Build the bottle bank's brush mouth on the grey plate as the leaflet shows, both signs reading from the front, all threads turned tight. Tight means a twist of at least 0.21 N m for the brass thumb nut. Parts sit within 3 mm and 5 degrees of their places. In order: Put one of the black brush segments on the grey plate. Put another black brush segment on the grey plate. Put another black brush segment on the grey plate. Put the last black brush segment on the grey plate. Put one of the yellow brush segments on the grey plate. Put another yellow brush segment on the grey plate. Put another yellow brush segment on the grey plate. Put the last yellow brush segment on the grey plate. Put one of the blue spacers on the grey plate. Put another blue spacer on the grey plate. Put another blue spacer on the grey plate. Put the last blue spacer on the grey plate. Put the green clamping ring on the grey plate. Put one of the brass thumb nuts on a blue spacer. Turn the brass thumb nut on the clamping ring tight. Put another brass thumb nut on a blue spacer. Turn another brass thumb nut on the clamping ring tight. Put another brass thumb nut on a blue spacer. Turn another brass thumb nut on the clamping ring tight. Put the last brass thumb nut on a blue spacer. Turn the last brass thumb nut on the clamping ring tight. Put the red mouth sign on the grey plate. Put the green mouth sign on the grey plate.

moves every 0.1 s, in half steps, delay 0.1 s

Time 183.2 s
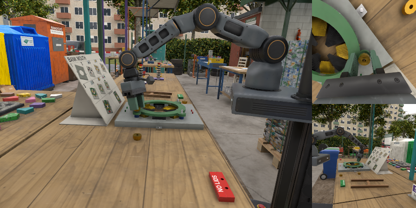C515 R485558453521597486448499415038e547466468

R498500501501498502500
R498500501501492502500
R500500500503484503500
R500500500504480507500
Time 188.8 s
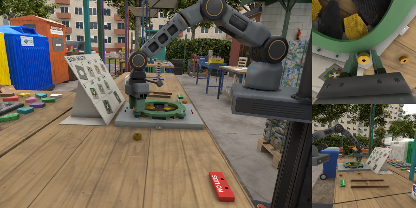C515 R484559453500600500575500433038e551458464

R500500500501388502500
R500500500501386502500
R500498500500388500500
R500498500500388500500
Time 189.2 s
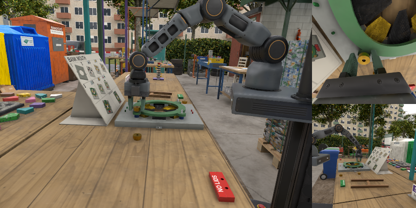C515 R484559453500600500599500513038e551458465

R501500502500388500500
R501500502503386500500
R500500500503386500500
R499500498500388500500
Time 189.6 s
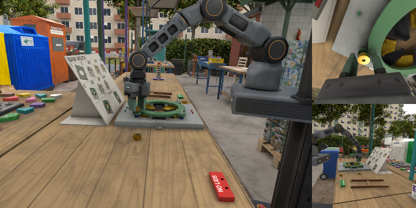C515 R484559453500600500545500589038e551458464

R500500500500388500500
R501500502500388500500
R500500500500388500500
R500500500501388502500
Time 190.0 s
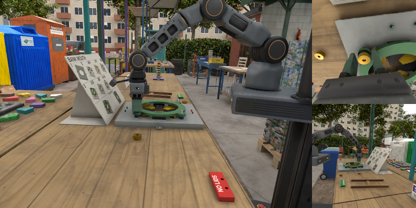C515 R484559453500600500463500593038e551458465

R500500500501386502500
R500500500502386499500
R500500500502388499500
R500500500501388502500
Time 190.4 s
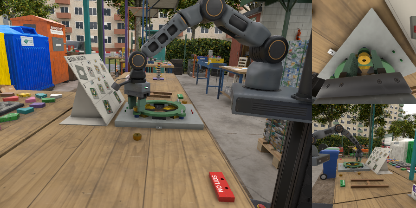C515 R484559453501600500409500542038e551458464

R500500500501386502500
R500500500500386500500
R500500500500388500500
R500500500500388500500
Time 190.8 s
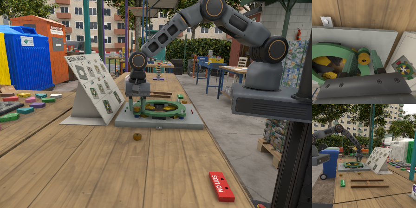C515 R484559453500600500409500458038e551458464

R500500500501388502500
R500500500501388502500
R500498500500394500482
R500498500500434500500
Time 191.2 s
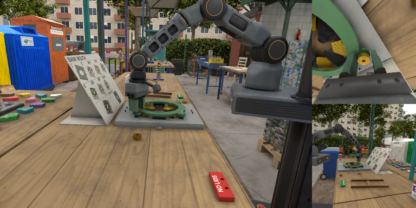C515 R484559453500600500476500403038e551458464

R501500502500478500500
hold
hold
hold
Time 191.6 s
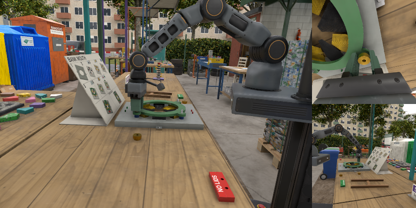C515 R484559453500600500480500402029e551458464

hold
hold
R498500501500548500500
R498500501500596500500
R498500501500612500500
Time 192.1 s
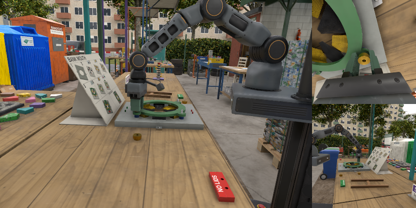C515 R484559453500600500447500415029e551458464

R500500500500612500500
R500500500500612500500
R500500500499612498500
R500500500497614500500
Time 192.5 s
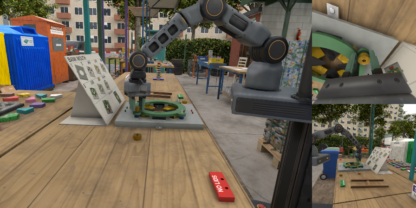C515 R484559453500600501403500474029e551458464

R500500500498614501500
R501500502500612500500
R501500502499612498500
R501500502499614498500
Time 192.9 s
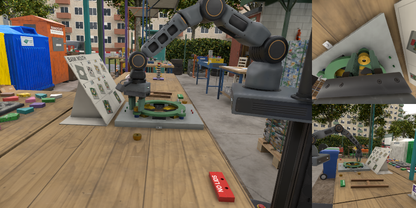C515 R484559453500600500417500556029e551458464

R501500502500614500500
R501500502497612500500
R503500500497612500500
R502500499499612498500
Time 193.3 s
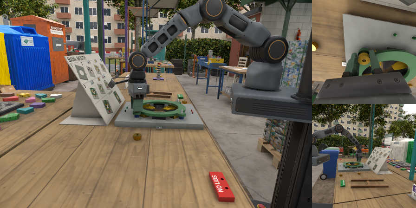C515 R484559453500600500500500600029e551458464

R502500499499614498500
R502500499497614500500
R502500499498612501500
R502500499498612501500
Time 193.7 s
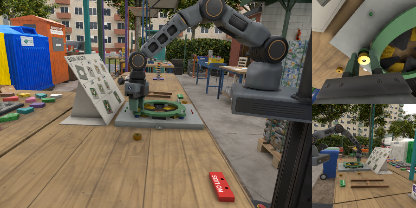C515 R484559454500600500576500565029e551458464

R502500499497612500500
R502500499497614500500
R502500499498614501500
R499500498498614501500
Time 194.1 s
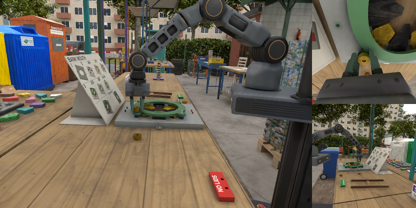C515 R484559454500600500599500485029e551458465

R499500498498612501500
R499500498498612501500
R499500498498606501510
R499500498500566500509
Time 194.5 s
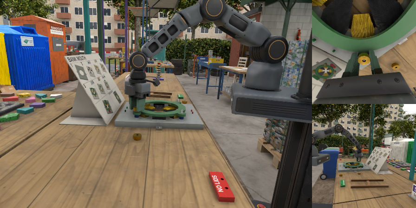C515 R484560454500600500562500422029e551458464

R499500498500522500500
hold
hold
hold
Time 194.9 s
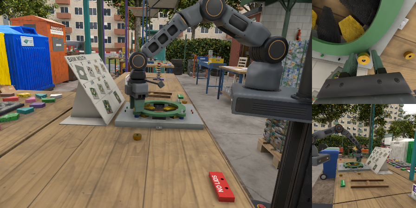C515 R484560453500600500546500411038e551458464

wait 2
R500500500500452500500
R500500500500404500500
R500500500500390500500
R501500502500388500500
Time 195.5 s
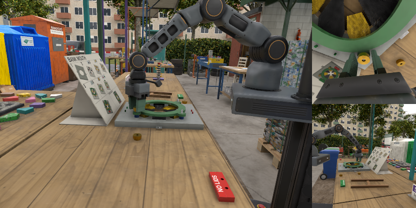C515 R484560453500600500581500441038e551458464

R501500502501388502500
R500500500501386502500
R500500500500386500500
R500500500502388499500
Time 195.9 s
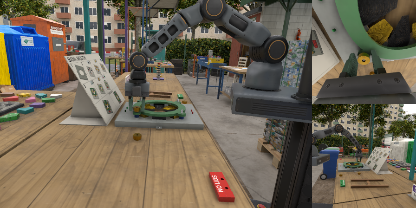C515 R484560453500600500597500523038e551458465

R500500500502388499500
R500500500500386500500
R500500500500386500500
R500500500501388502500
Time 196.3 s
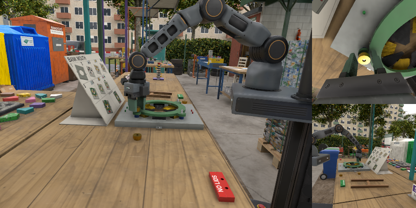C515 R484560453501600500546500589038e551458464

R500500500501388502500
R500500500500388500500
R500500500500388500500
R500500500500386500500
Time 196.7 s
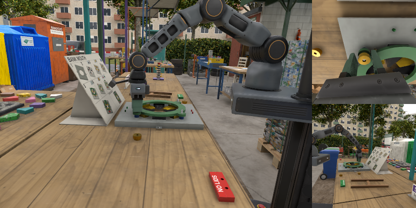C515 R484560453500600500463500593038e551458464

R501498502503386500500
R501500502501388502500
R500500500500388500500
R500500500500388500500
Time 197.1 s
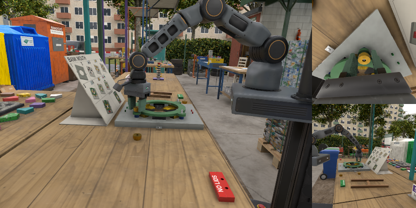C515 R484560453500600500405500532038e551458464

R500500500501388502500
R500500500501388502500
R500498500502386499500
R500500500502386499500
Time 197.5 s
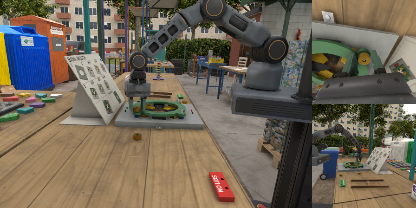C515 R484560453500600500420500440038e551458464

R500500500501388502500
R500500500501396502482
R500500500500434500500
hold
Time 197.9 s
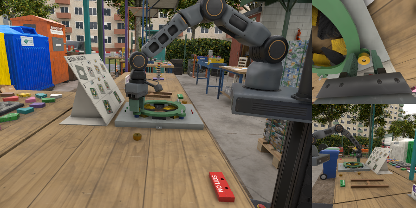C515 R484560453499600501476500403037e551458464

hold
hold
hold
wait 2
R500500500500548500500
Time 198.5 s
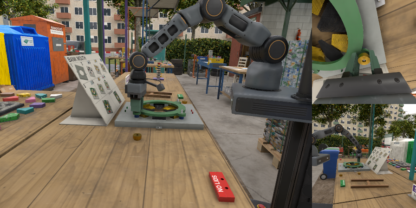C515 R484560453500600500479500402029e551458464

R500500500500596500500
R500500500498610501500
R500500500498612501500
R500500500497612500500
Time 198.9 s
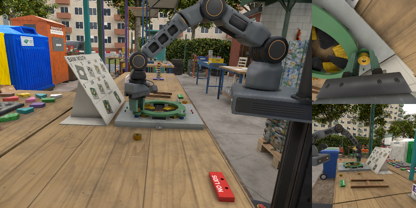C515 R484560453500600501423500436029e551458464

R500500500497612500500
R500500500500614500500
R500500500500614500500
R500500500498612501500
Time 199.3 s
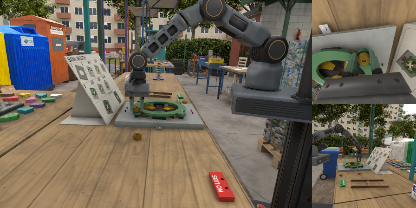C515 R484560453500600501402500517029e551458464

R500500500497612500500
R500500500499614498500
R500500500499614498500
R500500500499612498500
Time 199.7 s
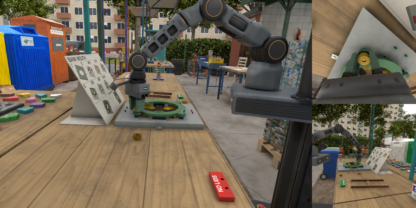C515 R484560453500600500449500586029e551459464

R500500500498612501500
R502500499498614501500
R502500499497614500500
R502500499497612500500
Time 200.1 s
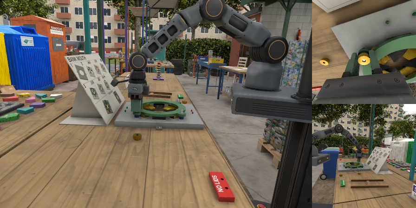C515 R484560453500600500532499595029e551458464

R502500499497612500500
R502500499497614500500
R500500500498614501500
R500500500498612501500
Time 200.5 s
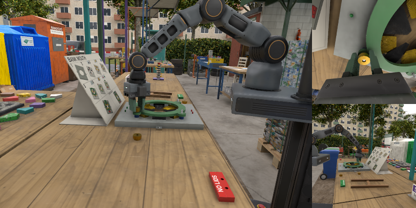C515 R484560454500600500593500538029e551458465

R500500500498612501500
R500500500498614501500
R500500500500614500500
R499500498500612500500
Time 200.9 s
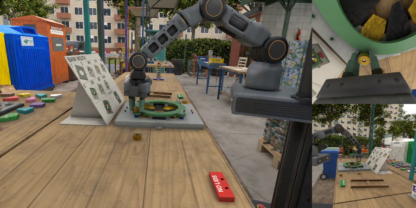C515 R484560454500600500589500454029e551458464

R499500498500604500510
R499500498498564501500
R499500498498522501500
R499500498500504500500
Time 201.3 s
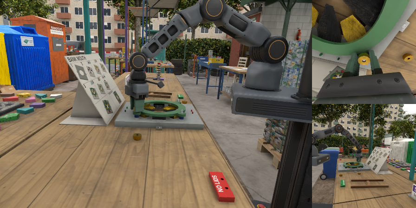C515 R484560453499600500547500412032e551458464

R500500500
hold
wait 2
R500500500500452500500
R500500500500404500500
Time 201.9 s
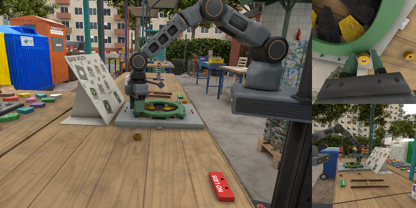C515 R484560453499600500551500414039e551458464

R500500500500390500500
R501500502500388500500
R501500502500386500500
R500498500501386502500
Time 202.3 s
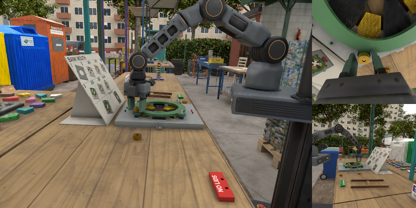C515 R484560453500600499598500480039e551458465

R500500500501388502500
R500500500502388499500
R500500500502386499500
R500500500500388500500
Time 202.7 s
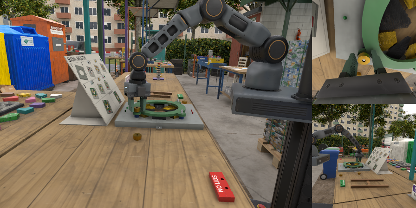C515 R484560453500600500579500562039e551459464

R500500500500388500500
R500500500501386502500
R500500500501386502500
R500500500500388500500
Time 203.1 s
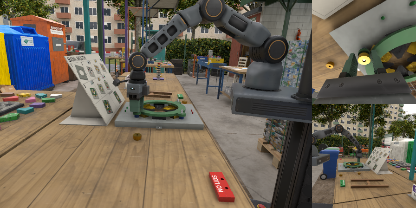C515 R484560453500600500504500600039e551458464

R500500500500388500500
R501500502501388502500
R500498500501388502500
R500500500502386499500
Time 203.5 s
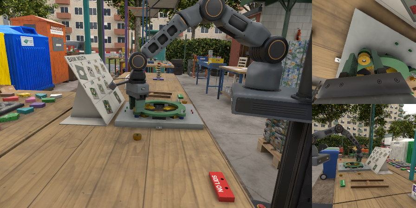C515 R484560453500600500420500561039e551458464

R500500500502386499500
R500500500501388502500
R500500500501388502500
R500500500500386500500
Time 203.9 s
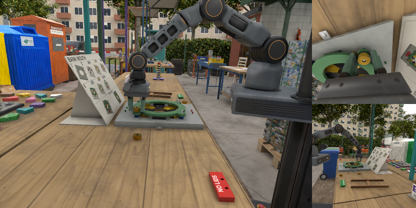C515 R484560453500600501402500479039e551458464

R500500500500388500500
R501500502500388500500
R500500500501388502500
R500500500501396502481
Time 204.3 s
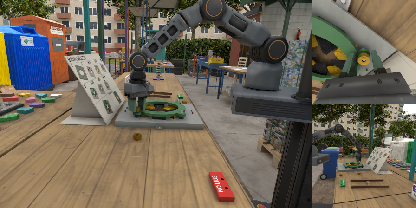C515 R484560453500600500443500418039e551458464

R500498500500434500500
hold
R500500500500496500500
hold
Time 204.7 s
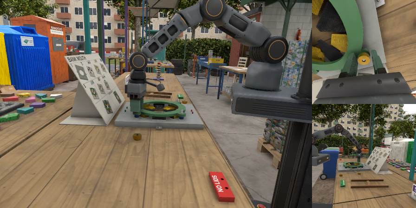C515 R484560453500600500480500402031e551458464

hold
hold
hold
R500500500500550500500
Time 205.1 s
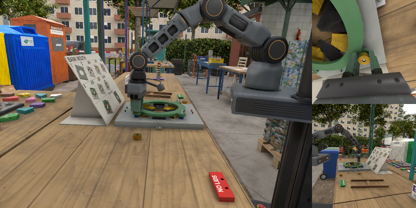C515 R484560453500600500480500402028e551458464

R500500500500596500500
R500500500500612500500
R500500500499612498500
R500500500497612500500
